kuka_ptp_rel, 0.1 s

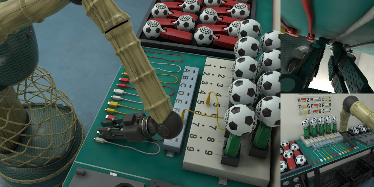R joints 120 0 -30 87 7 -103 -24, 590 -435 30, -89 18 -41, -20 -98 0, 17. Torso joints 518. Camera 799 -1071 889, -9 68 -73, 100 8 -5

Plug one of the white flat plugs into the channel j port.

PTP_REL {A1 1.54, A2 -0.26, A3 -0.28, A4 0.13, A5 0.10, A6 0.28, A7 0.11}
GRIP(8.8)
